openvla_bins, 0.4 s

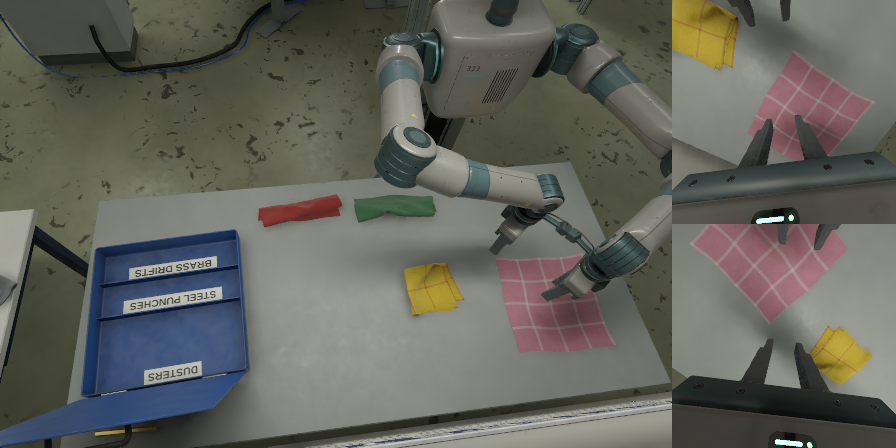R 452 56 1131, -1 47 88, -74 59 -33, 40. L 568 171 1078, -7 42 90, 73 -59 33, 41. Base. Camera 2045, 4 -45 -89

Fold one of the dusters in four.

190 137 131 129 149 175 80 158 155 121 123 154 175 82 128 128 128
